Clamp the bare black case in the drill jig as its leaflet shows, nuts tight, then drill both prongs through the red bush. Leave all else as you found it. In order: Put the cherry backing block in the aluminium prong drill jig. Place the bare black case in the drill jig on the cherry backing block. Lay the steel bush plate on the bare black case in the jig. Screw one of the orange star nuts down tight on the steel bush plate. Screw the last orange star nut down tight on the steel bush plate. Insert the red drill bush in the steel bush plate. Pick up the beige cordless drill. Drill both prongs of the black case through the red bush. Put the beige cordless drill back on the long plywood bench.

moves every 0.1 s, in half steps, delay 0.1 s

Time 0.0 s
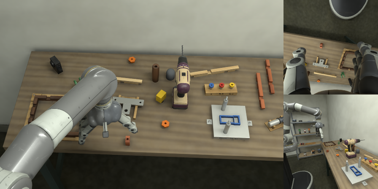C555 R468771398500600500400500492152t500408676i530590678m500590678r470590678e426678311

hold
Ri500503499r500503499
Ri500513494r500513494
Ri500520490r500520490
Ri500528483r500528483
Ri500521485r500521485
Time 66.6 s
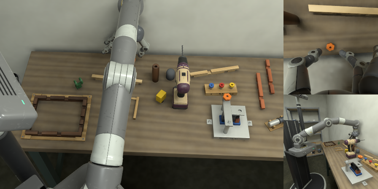C555 R485808521498600500401498516054t500461676i530624657m500537678r470624657e480730422

R500524500t500512500m500488500
R501546498500502500500t500512500m500488500
R501546498t500512500m500488500
R500532500t500503499i500500501m500496499
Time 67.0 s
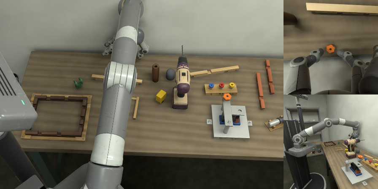C555 R485813521498600500401498517037t500469676i530624657m500528678r470624657e480731423

R500518497t500510497i500498503m500485495r500495504
R500514497t500517494i500493506m500473489r500493506
Rt500523491m500467485r500492506
Ri500490508m500468486r500492506
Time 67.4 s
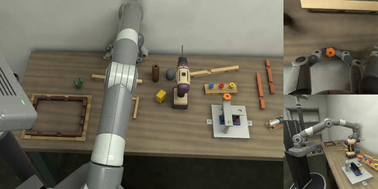C555 R485818520498600500401498517027t500473675i530622660m500523677r470620660e480731423

Ri500494504r500492506
Rt500521492i500496503r500492505
Rr500492505
Ri500501499r500492505
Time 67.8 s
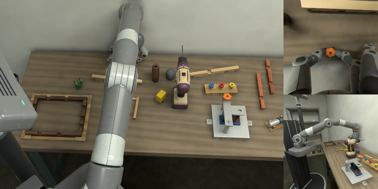C555 R485818520498600501401498517026t500474675i530607671m500523677r470611668e481731423

Rr500492505
Rr500492505
R501500498i500497502r500493504
R503474490500502500500i500495503
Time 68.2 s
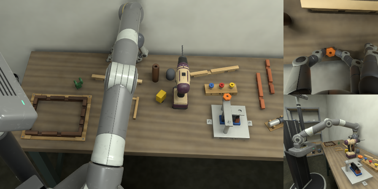C555 R485818520498600501401498517026t500474675i530608670m500523677r470601674e481731423

R510442479500506500500
R522414464500516500500
R536406452498530499500
R545410444498538499500i500498501
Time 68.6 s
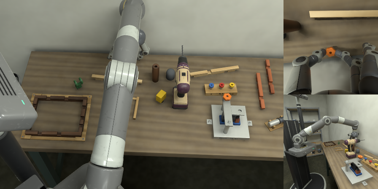C555 R487807516498600501403498523026t500474675i530603673m500523677r470597676e482722418

R552414439500540500500
R555420434499542502500
R559426430497546500500
R562434427497546500500i500498501
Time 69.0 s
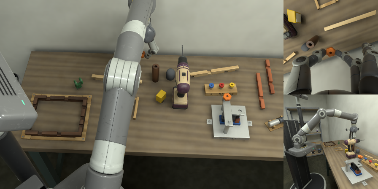C555 R498788503499600502414498551026t500474675i530602674m500523677r470597676e484705405

R564438424497546500500
R569444422497548500500e497456445
R567450420497550500500
R568456419497550500500
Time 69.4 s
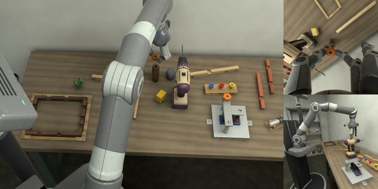C555 R513774486499600502438498578026t500474675i530600674m500523677r470597676e485693391

R574462416498550499500
R576470415498550499500
R576478415499550502500
R578486417499550502500
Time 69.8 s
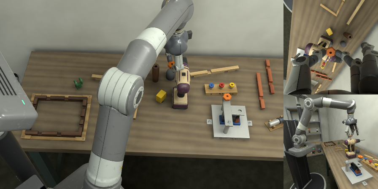C555 R529766467500600502473498596026t500474675i530600674m500523677r470597676e485686378

R579494415498550499500
R580502418498550499500
R580510421499550502500
R584522425499550502500
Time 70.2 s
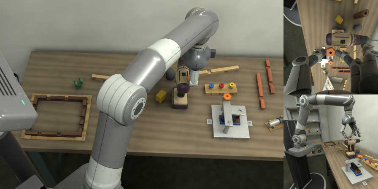C555 R546764449501600502512498599026t500474675i530600674m500523677r470597676e486683370

R585532427498550499500
R584542435498548499500
R581552440498546499500
R577560452500542497500
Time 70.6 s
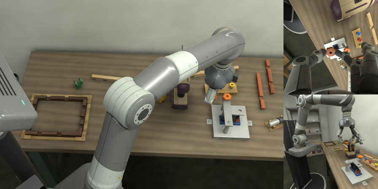C555 R563769434501600501545499589026t500474675i530600674m500523677r470597676e491683369

R566562462501536498500
R550560474501530498500
R534552484501522498500
R515530494
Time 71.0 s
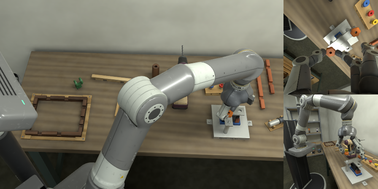C555 R580785424501600501572499569026t500474675i530600674m500523677r470597676e499688372

R503508500500502497500
hold
hold
hold
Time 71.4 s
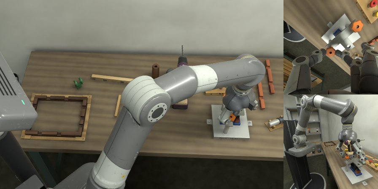C555 R582789423502600501575498566026t500474675i530600674m500523677r470597676e501689374

hold
R498500499
R498502499
hold
hold
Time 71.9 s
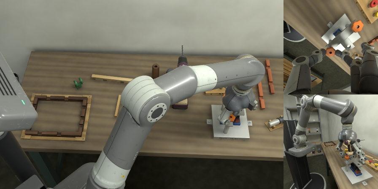C555 R582789423502600501575498566026t500474675i530600674m500523677r470597676e500689373

hold
R502504501502500501500
R502506501
R502508501
R499506502501500498500
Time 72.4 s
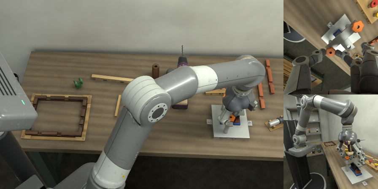C555 R582790423502600501575498566026t500474675i530600674m500523677r470597676e501689374

R500506500
R500506500
R500504500
hold
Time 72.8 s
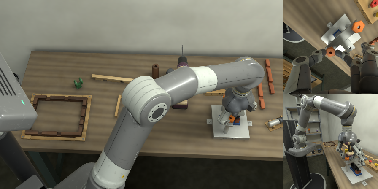C555 R582791423502600502575497566026t500474675i530600674m500523677r470597676e501689374

hold
R500506500
R500514500500508500500
R500510500500542500500e493506518
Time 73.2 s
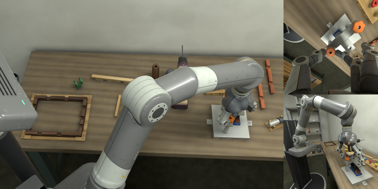C555 R582791423502600502575497566026t500474675i530600674m500523677r470597676e501689374

R499504502500580500500
R499504502500596500500
R499504502500600500500
R499504502500600500500
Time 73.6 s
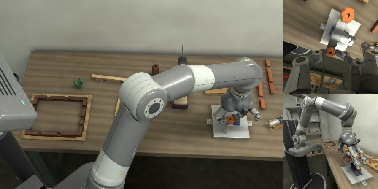C555 R582793423503600501598497521026t500474675i530600674m500523677r470597676e499690378

R499504502500592500500
R499504502500556500500
R499504502500518500500
hold
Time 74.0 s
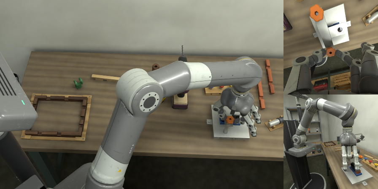C555 R582793423503600499592497461026t500474675i530600674m500523677r470597676e496692382

hold
R499506502500500503500t500511497m500483495
R499508502t500499500m500499500
Rt500498500m500501500
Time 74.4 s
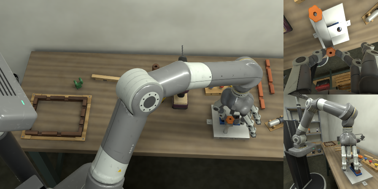C555 R582793423502600499591498458026t500474675i530600674m500523677r470597676e497692382

R499510502t500497500m500502500
R499508502502500501500t500497500m500503500
R500502500502500501500t500492500i500507496m500508500r500508496
Rt500491500i500514491m500511500r500516491
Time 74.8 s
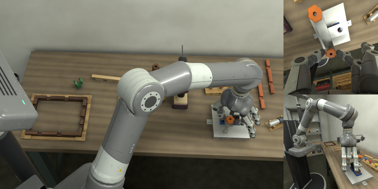C555 R582794423501600499591499458034t500470675i530600674m500527677r470597676e497692383

R501500498502500501500t500492501i500515490r500520487
R510500495i500514490m500504501r500516488
R524500494500500503500i500512491r500512490
R542500509i500509493r500508493
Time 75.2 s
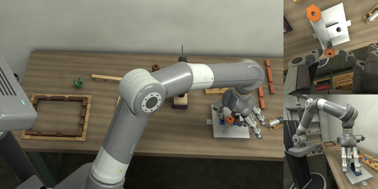C555 R583794423501600500591499458051t500463676i530615665m500537678r470616664e498693382

R556502521500500500500r500505496
R562502495i500502498r500503498
R555500460t500504499
R523498436i500501499
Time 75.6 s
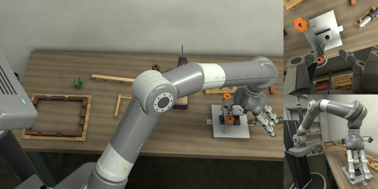C555 R594794424499600500591501458057t500456677i530623658m500536678r470625657e506699386

R486500423t500507499i500503497
R444502448
R429500500t500496501
R445502543t500495501
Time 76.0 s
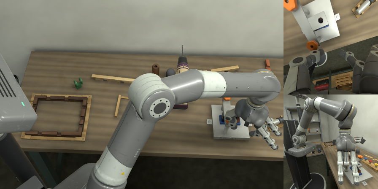C555 R590794412500600501590500457045t500468675i530623659m500536678r470624658e504694380

R473502566t500492501
R515502575t500491502
R554504551t500498500
R565502497e542536522
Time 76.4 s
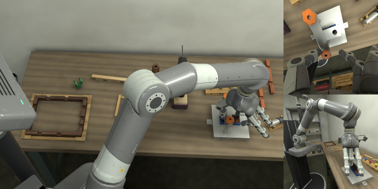C555 R588794425500600500591500459055t500458676i530622659m500536678r470624658e501695383

R553498459t500501500
R522498437t500504500
R486498423t500507499
R445500451r500501499
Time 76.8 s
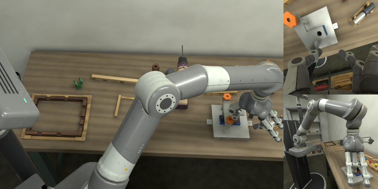C555 R597794417500600500590500456050t500463676i530622659m500536678r470624658e508699385

R425500502
R444504545t500495501
R475504567t500492502
R516502574t500492502
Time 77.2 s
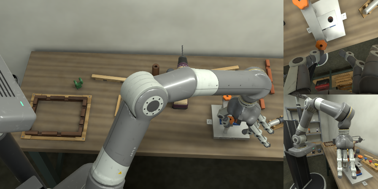C555 R585794416500600500591500458051t500463675i530622659m500536678r470623658e500692380

R553504549t500499500r500502498
R564502496
R553498459t500501500
R522498437t500504499
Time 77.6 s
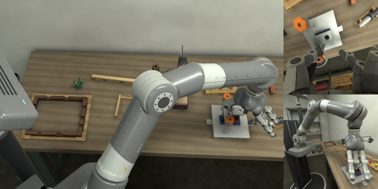C555 R595794424500600500591501458059t500454677i530622659m500536678r470623659e506699386

R486498423t500508499
R448500435t500504499
R427498491t500496501
R444504545t500495501
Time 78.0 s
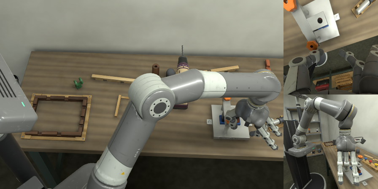C555 R591794412500600501590500457047t500466675i530622659m500536678r470623659e504694381

R473504569
R513502574t500493502
R553504549
R565502497t500501500
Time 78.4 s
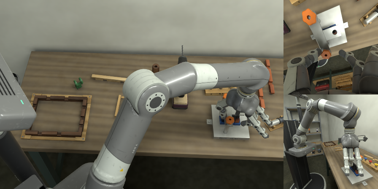C555 R588794425500600500591500459055t500458676i530622659m500536678r470623659e501695384

R553498459
R522498437t500504499
R486500423t500507499
R447500439t500502500
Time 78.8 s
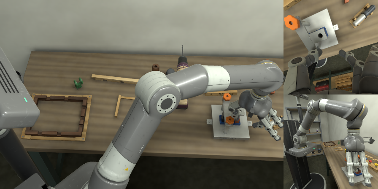C555 R597794418500600500590500456048t500465675i530622659m500536678r470623659e508699385

R426500495t500496501
R444504545t500495501
R469504565t500492501
R487500559t500491501
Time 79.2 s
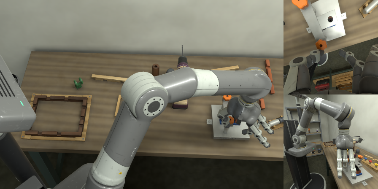C555 R585794416500600500591500458050t500463676i530622659m500536678r470623659e500692380

hold
R501500498t500501500
hold
hold
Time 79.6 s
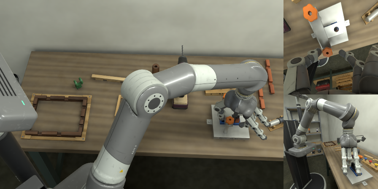C555 R584794422500600500591500458054t500459676i530622659m500536678r470623659e500693383

hold
R528500513t500501500
R554500522
R564502499
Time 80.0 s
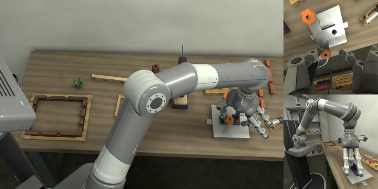C555 R588794424500600500591500458056t500458676i530622659m500536678r470623659e501695384

R556500461t500505500
R523498436t500506499
R484500426t500506499e478470474
R447500439t500503499
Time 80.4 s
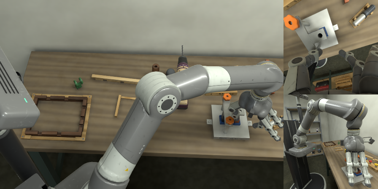C555 R597795418500600500590500456048t500465675i530622659m500536678r470623659e508699384

R429498498t500497501
R445502543
R465502567t500492502
R475502567t500490502
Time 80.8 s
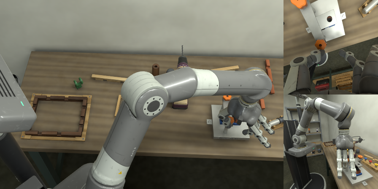C555 R586794414500600500591500458044t500470674i530622659m500536678r470623659e500692380

R483502545500494500500t500495501
R488502508500460500500t500498500
R497496495500432500500t500500499
R500500500500450500500
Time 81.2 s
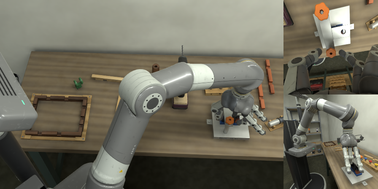C555 R582794423500600500598500479054t500460676i530622659m500536678r470623659e498692382

Rt500501500
Rt500501500
hold
R500500500t500504500i500502498m500495500r500502498
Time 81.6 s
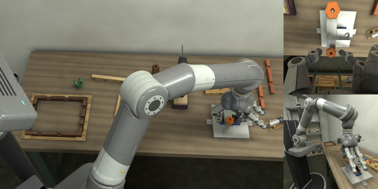C555 R582794423500600500600500494053t500461676i530622659m500536678r470623659e499692380

R500500500500510500500t500512500m500487500
R500500500500520500500t500512500m500487500
R500500500500514500500t500512500m500487500
Rt500508500m500498499
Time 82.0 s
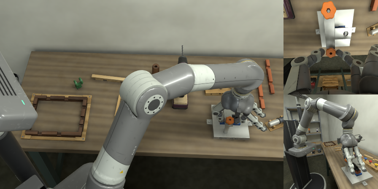C555 R582795423500600500599500485032t500471676i530621660m500526679r470622659e499692381

Rt500504498i500502498m500490496r500501499
Rt500512495i500499501m500477490r500498501
Rt500519492i500495504m500464484r500494504
Rt500519492i500492506r500493506
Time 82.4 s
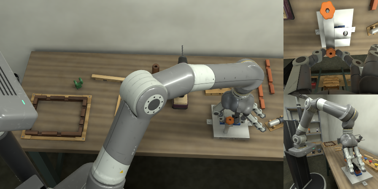C555 R582795423500600500599500484028t500473676i530620661m500525678r470620661e499692381

Rt500521492i500492506m500465484r500495504
Ri500492506r500497502
Ri500492505r500497502
Ri500494504r500497502
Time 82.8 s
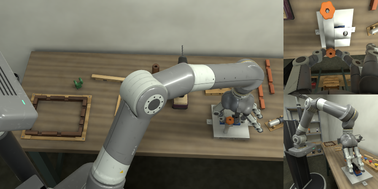C555 R582795423500600500599500484027t500474675i530611668m500524678r470610669e499692381

Ri500497502r500497502
Ri500496502r500497502
R498498499500508500500i500498501
R498498499500540500500
R498498499500572500500i500497501
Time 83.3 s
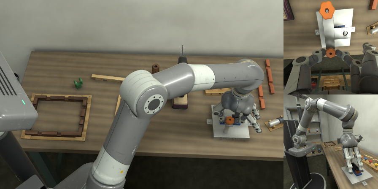C555 R582795423500600500598500482027t500474675i530603673m500524678r470607671e499692381

R498498499500584500500
R497498500500582500500
R497498500500574500500i500495502
R497498500502564501500
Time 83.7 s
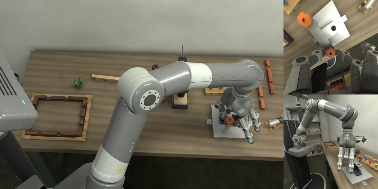C555 R582795423501600500577500436027t500474675i530601674m500524678r470607671e496693385

R497498500502538501500i500495502
hold
hold
R499498502500538500500e490510518
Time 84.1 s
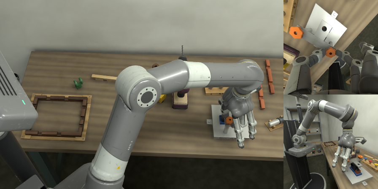C555 R582795423500600500548500412027t500474675i530596676m500524678r470607671e495694387

R499498502499576502500
R497498500499586502500
R499498502500582500500
R499498502500576500500
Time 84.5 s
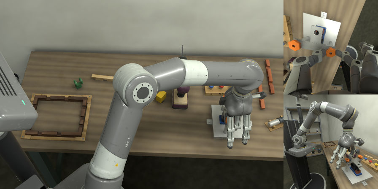C555 R582795423500600500505500400026t500474675i530595676m500523678r470607671e493697392

R500498500500564500500
R502498501500536500500
R502498501500512500500
hold
